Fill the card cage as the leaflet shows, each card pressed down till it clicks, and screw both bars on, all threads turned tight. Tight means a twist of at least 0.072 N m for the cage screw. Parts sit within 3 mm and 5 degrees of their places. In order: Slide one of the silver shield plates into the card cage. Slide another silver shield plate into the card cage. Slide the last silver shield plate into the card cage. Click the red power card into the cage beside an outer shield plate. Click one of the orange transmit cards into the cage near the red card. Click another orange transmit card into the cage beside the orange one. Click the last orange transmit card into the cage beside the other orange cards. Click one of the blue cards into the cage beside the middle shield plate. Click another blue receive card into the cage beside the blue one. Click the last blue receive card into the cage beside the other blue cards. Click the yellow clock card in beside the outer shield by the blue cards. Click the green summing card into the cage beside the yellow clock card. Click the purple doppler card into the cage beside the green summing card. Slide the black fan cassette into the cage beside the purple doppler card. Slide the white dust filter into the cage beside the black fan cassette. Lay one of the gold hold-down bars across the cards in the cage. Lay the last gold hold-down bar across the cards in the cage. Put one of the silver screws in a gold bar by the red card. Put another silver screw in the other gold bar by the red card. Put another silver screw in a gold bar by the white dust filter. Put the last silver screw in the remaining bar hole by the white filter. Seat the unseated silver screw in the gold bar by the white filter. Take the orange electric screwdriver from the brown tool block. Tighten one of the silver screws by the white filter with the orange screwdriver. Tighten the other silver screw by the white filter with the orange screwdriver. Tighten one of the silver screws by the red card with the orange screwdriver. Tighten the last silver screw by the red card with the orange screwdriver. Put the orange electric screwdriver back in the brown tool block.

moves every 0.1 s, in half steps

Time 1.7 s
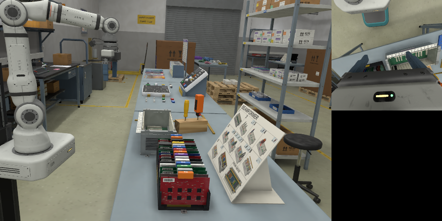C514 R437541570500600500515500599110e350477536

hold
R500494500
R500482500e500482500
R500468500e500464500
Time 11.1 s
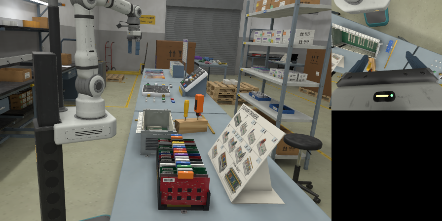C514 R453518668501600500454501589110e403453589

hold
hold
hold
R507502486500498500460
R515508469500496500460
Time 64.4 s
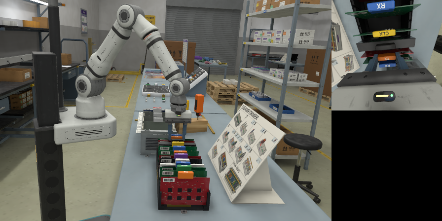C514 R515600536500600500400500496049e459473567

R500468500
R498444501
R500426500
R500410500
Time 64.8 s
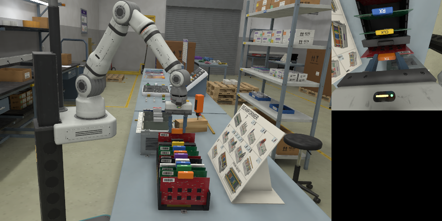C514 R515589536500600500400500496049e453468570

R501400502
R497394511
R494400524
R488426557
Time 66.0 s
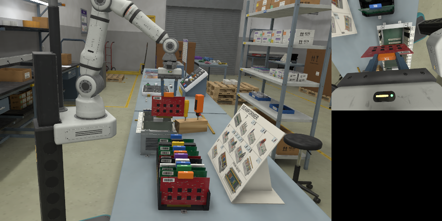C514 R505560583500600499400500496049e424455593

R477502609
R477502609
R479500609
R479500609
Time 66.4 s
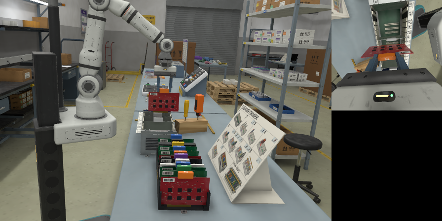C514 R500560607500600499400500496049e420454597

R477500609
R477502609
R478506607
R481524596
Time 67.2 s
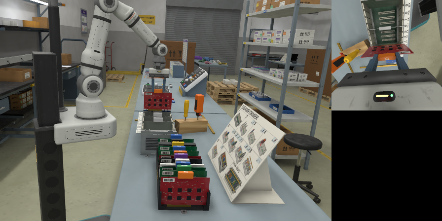C514 R492568642500600500400500496049e426456606

hold
hold
hold
R500510500
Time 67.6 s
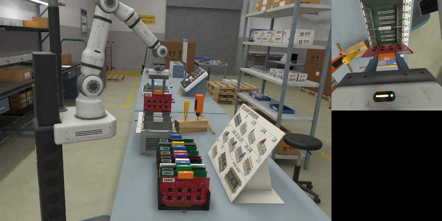C514 R492570642500600500400500496049e426456606

R500522500
R500526500
R499524498
R499522498
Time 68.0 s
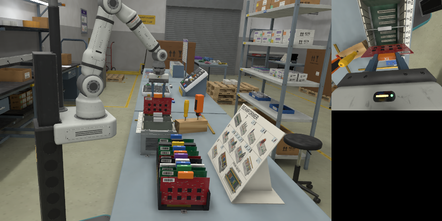C514 R492575642500600500400500496049e429457608

R500522500
R500528500
R500538500
R500550500
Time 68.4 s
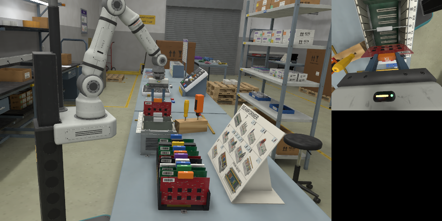C514 R492582642500600500400500496049e434458610

R500560500
R499558498
R499550498
R499538498
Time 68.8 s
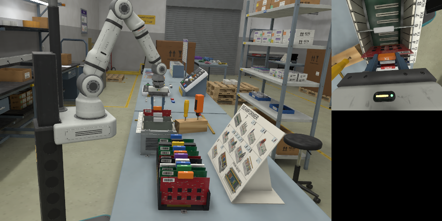C514 R492595642501600501400501496049e442461614

R500528500
R500522500
R500520500
R499520498
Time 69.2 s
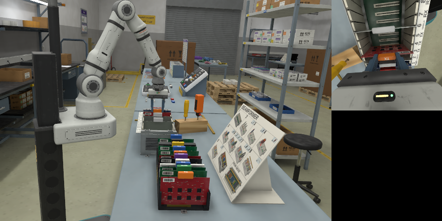C514 R492598642501600500400501496049e445463616

R500520500
R499516498
hold
hold
R500508500
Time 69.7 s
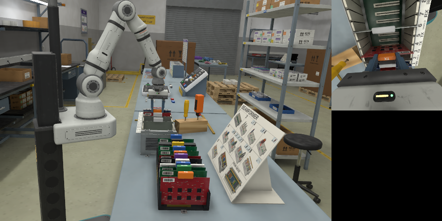C514 R492599642501600500400501496049e446463616

R499502498501500502515
R499500498
hold
hold
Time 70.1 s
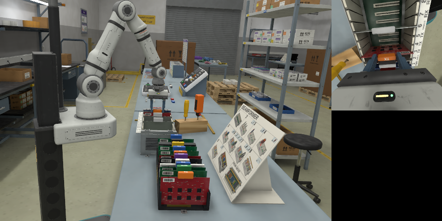C514 R492599642500600500400500496060e445463616

hold
hold
R500496500
R500484500
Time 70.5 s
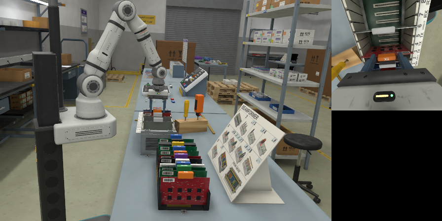C514 R492598642500600500400500496064e445463616

R499470498
R502446485
R506430466
R510442435
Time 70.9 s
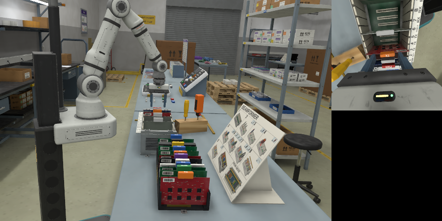C514 R493588638500600501400500496064e437459610

R514466410
R517488397
R518498394
R517500392
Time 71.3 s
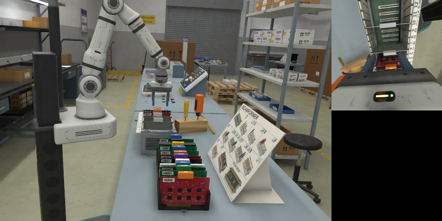C514 R496583620500600501400500496064e434457602

R517500392
R517502392
R517502392498500499500
R517502392
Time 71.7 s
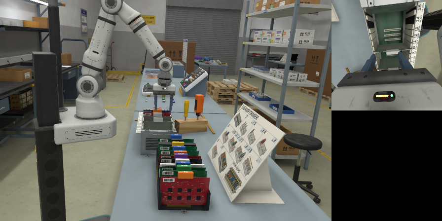C514 R500583593500600501400500496064e435457595

R517500392
R517500392
R519502392
R519502392
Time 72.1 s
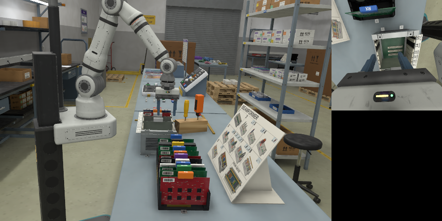C514 R504583570500600501400500496064e439459587

R519502392
R517502392
R517502392
R519502392
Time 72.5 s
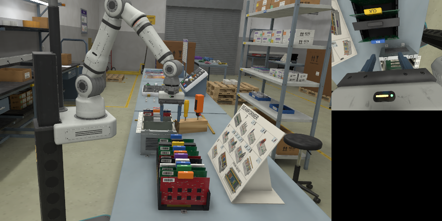C514 R508583546500600501400500496064e445462577

R519502392
R519502392
R517504392
R517508392
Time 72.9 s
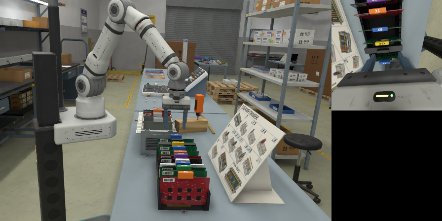C514 R511583525500600501400500496064e450468565

R518514394
R516524403
R515530414
R511526437
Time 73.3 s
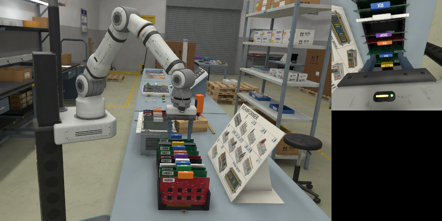C514 R515588501500600501400500496064e456478552

R507518463
R502508485
R501502496
hold
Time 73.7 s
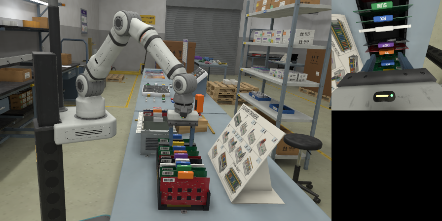C514 R516590496500600500400500496064e458481549

R500502500
hold
hold
R500508500
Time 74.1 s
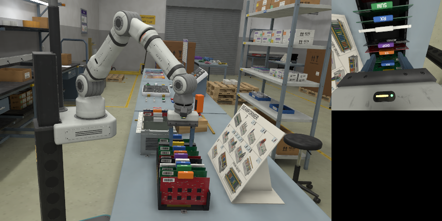C514 R516591496500600500400500496064e458481549

R501518502
R501532502
R501540502
R500534500
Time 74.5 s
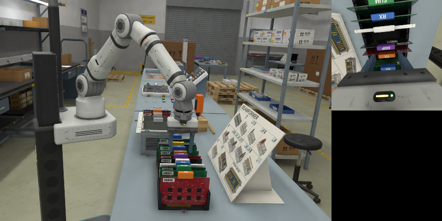C514 R516598496500600500400500496064e460483547

R500524500
R500512500
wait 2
R500500500500500500460
R500500500500500500460
